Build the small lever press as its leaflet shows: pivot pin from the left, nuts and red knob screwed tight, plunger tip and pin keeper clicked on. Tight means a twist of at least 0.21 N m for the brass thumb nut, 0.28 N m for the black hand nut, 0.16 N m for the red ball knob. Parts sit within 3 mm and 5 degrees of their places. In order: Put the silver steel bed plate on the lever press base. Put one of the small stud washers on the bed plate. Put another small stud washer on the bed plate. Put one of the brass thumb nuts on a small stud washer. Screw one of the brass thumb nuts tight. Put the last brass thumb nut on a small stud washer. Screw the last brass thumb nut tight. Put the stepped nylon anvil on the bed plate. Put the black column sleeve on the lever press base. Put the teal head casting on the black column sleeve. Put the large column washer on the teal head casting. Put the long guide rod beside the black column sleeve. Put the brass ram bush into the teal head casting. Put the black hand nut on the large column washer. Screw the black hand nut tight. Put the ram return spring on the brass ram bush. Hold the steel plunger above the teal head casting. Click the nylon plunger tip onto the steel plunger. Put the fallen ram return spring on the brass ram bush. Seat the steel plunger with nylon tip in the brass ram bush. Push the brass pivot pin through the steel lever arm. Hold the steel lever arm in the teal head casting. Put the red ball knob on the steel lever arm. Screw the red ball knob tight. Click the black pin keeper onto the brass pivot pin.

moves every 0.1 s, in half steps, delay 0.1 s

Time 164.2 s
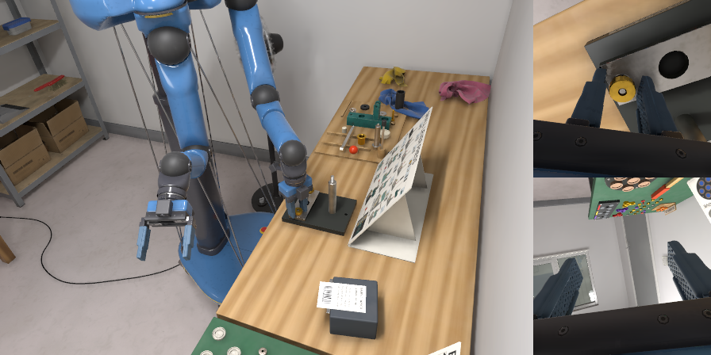C538 R426675398494542410600500494094e425688521 L503730487500600501577499564036e482667564

L498500499500394500500
L501500498500394500500
L503500499498394499500
L501500498499396497500
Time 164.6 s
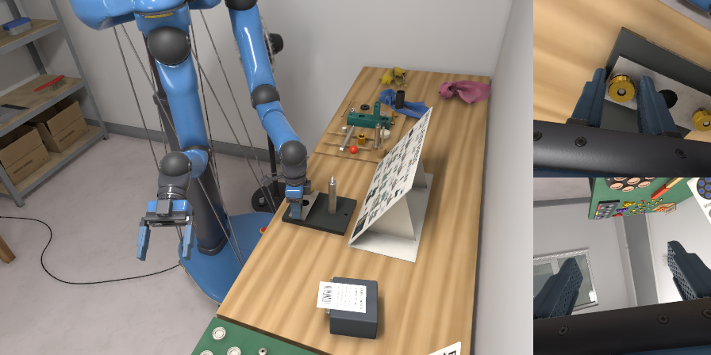C538 R426675398494542410600500494094e425688521 L503730487500600501507499600036e483666563

L501500498500394500500
L501500498498394499500
L503500499499394497500
L502500501499394497500
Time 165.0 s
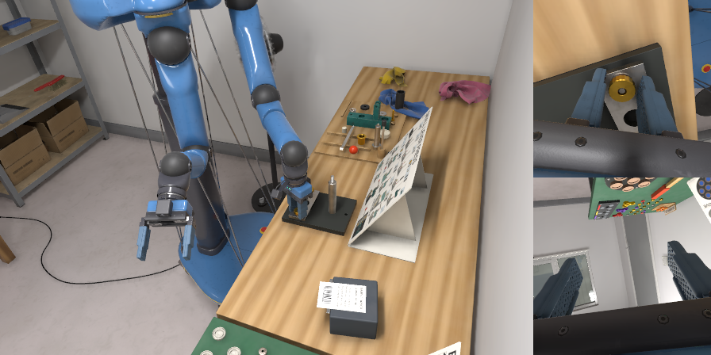C538 R426675398494542410600500494094e425688521 L503730486500600501432499573036e483666563

L502500501498396499500
L502500501498406499500
L500500500500444500500
L500500500500482500500
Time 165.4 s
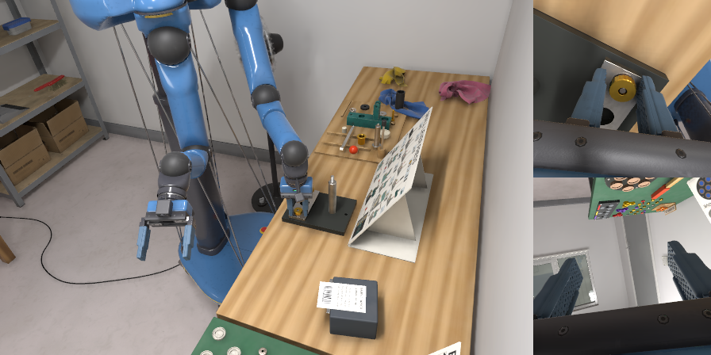C538 R426675398494542410600500494094e425688521 L503730486500600500400500505036e483667563

hold
hold
L500498500500500500465
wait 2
L500500500
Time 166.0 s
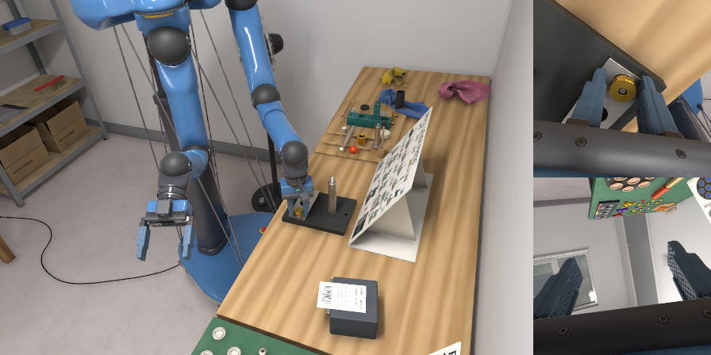C538 R426675398494542410600500494094e425688521 L503730486500600500400500496036e483666563

hold
hold
L502500501500510500500
L500500500500552500500
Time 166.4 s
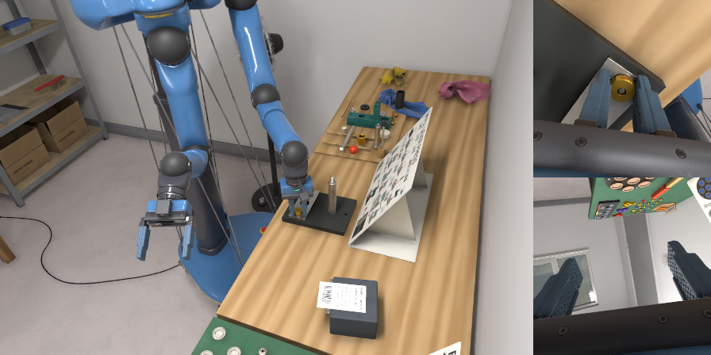C538 R426675398494542410600500494094e425688521 L503730486500600501400500498027e483666563

L500500500500592500500
L500500500500608500500
L500500500500610500500
L500500500500612500500
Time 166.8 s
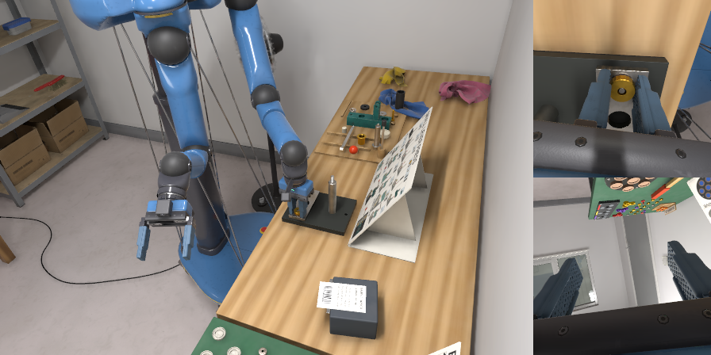C538 R426675398494542410600500494094e425688521 L503730486500600500421500561027e483667563

L501500498500612500500
L501500498502610501500
L501500498503610499500
L501500498501612498500
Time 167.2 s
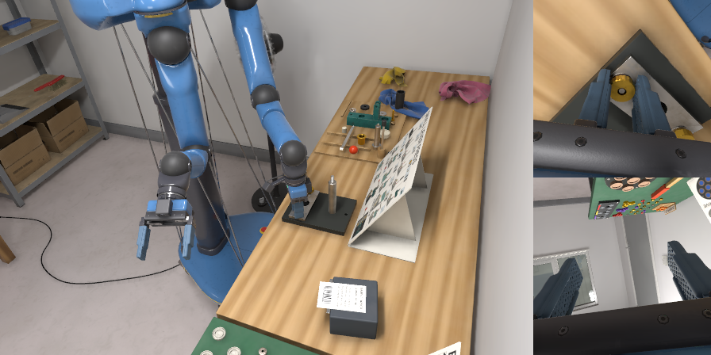C538 R426674398494542410600500494094e425688521 L503730486500600500493500600027e483667564

L501500498502612501500
L501500498502610501500
L501500498500610500500
L501500498500612500500
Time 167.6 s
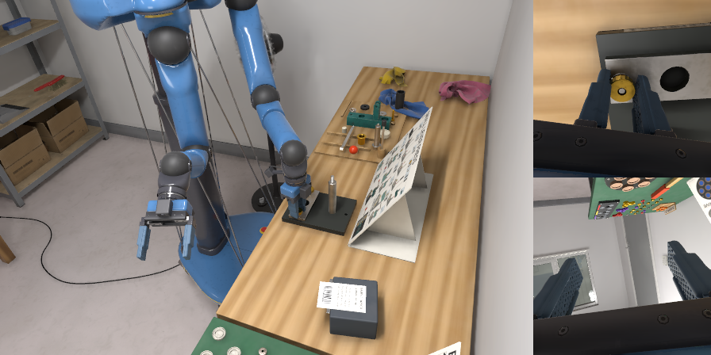C538 R426674398494542410600500494094e425688521 L503730487500600500571500571027e483667564

L498500499500600500500
L499500497500560500500
hold
hold
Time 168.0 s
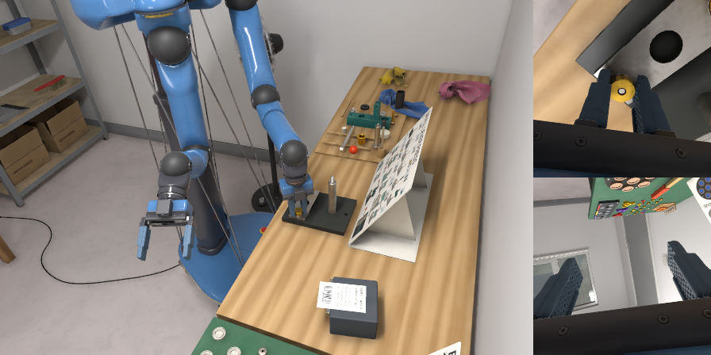C538 R426674398494542410600500494094e425688521 L503730487500600500598500520027e483667564

L499500497500504500500
L499500497500520500500
L499500497500538500500
L499500497500546500500
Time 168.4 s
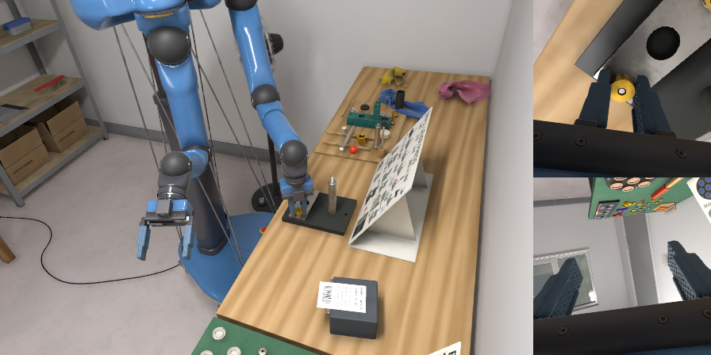C538 R426674398494542410600500494094e425688521 L503730487500600499600500509027e483667564

L499500497500548500500
L499500497500548500500
L499500497500548500500
L499500497500550500500
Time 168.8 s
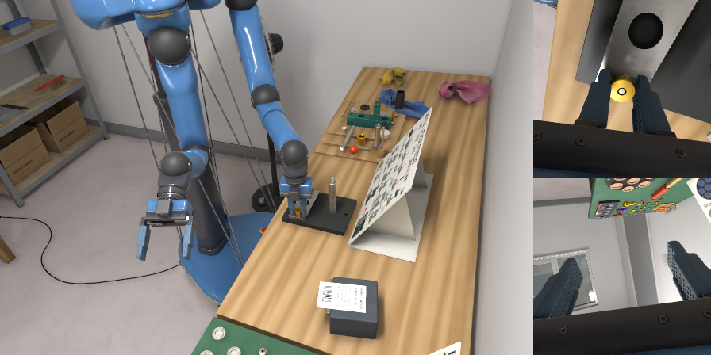C538 R426674398494542410600500494094e425688521 L503730487500600499596500473027e483667564

L499500497500550500500
L499500497500550500500
L498500499500548500500
L500500500500536500500
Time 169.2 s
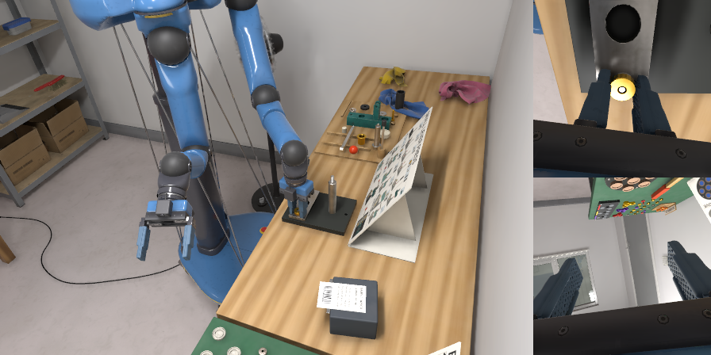C538 R426675398494542410600500494094e425688521 L503730486500600499580500440027e483667564

L500500500500524500500
L502500501500520500500
L500500500500494500500
hold
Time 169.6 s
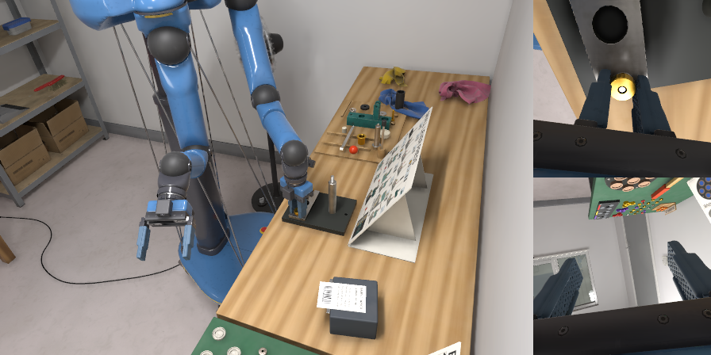C538 R426675398494542410600500494094e425688521 L503730486500600499570500429027e483667564

hold
hold
hold
L500500500500520500500
L500500500500544500500
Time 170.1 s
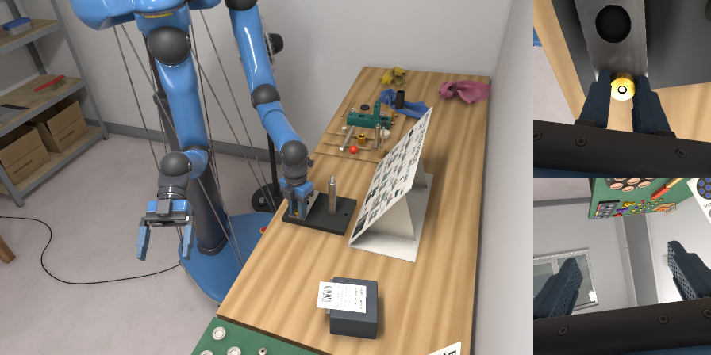C538 R426675398494542410600500494094e425688521 L503730486500600499572500431027e483667564

L500500500500556500500
L500500500500554500500
L500500500500534500500
hold
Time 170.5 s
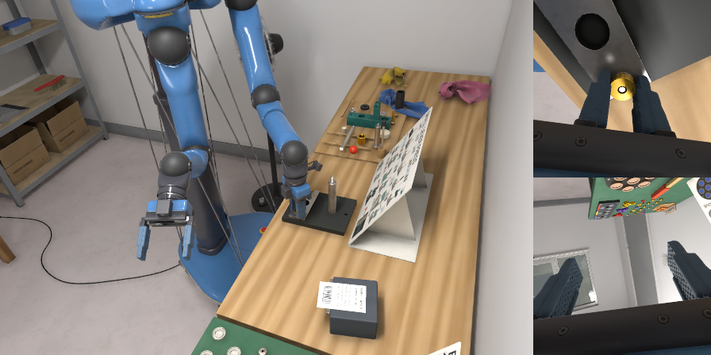C538 R426675398494542410600500494094e425688521 L503730486499600500543500410027e483667564

hold
L500500500500502500531
hold
hold
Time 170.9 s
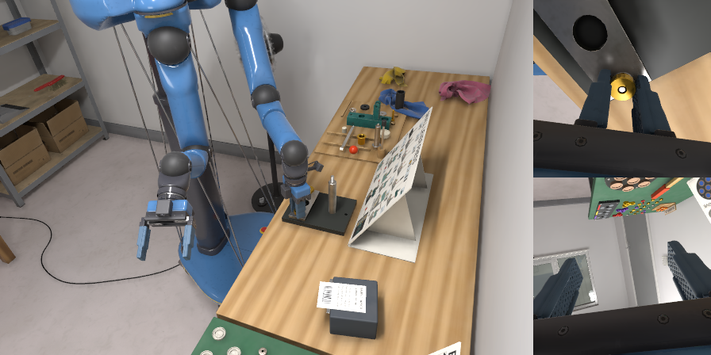C538 R426675398494542410600500494094e425688521 L503730486499600500541500409028e483667564

hold
hold
hold
L499496502
L501488503
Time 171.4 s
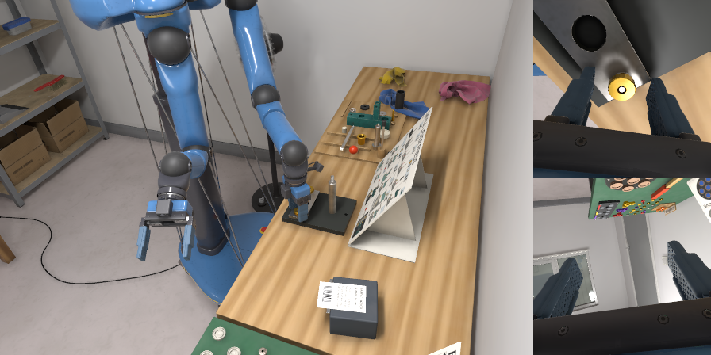C538 R426675398494542410600500494094e425688521 L503730486499600500541500409058e483667564

L505478507500496500500
L518464522500486500500
L534456539500476500500
L554462562500464500500
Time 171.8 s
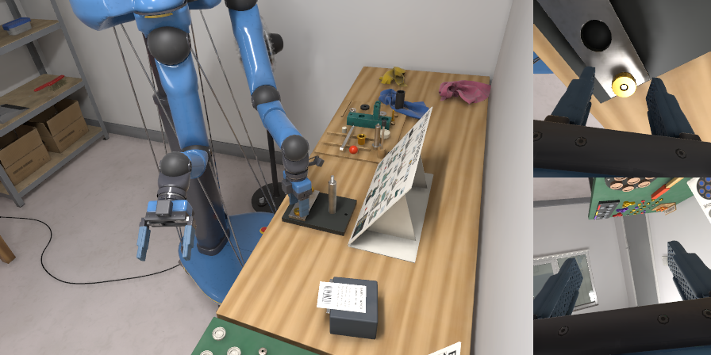C538 R426675398494542410600500494094e425688521 L505725489500600499545500411058e483669566

L568468580500452500500
L573476589502446501500
L574480589502446501500
L576482590498444499500
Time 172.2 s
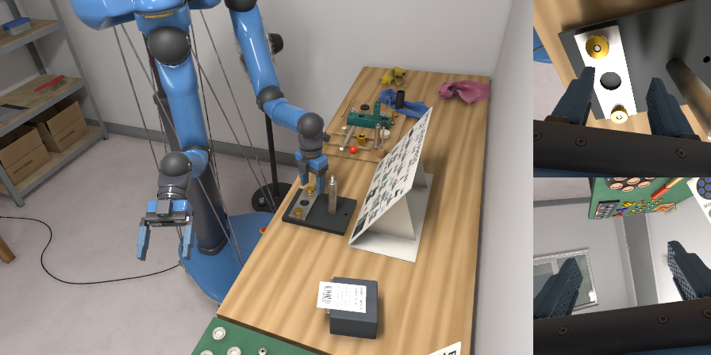C538 R426675398494542410600500494094e425688521 L518718505499600499572500430058e487675577

L577482588496444498500
L579482589495444496500
L579482589492444494500
L579482589492444494500
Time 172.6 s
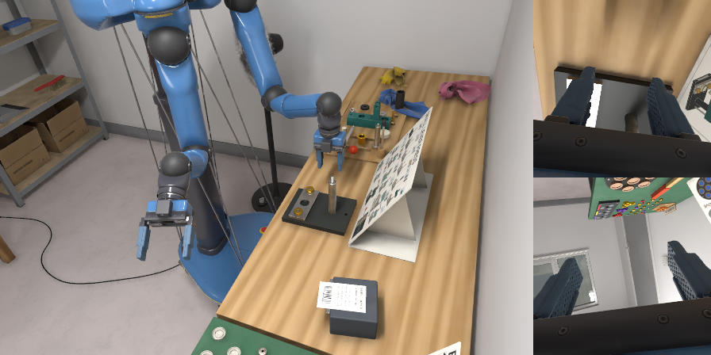C538 R426675398494542410600500494094e425688521 L535714525502600496594497466058e490680589

L579482589494444495500
L579482589492444494500
L577484588492446494500
L577482588494446495500
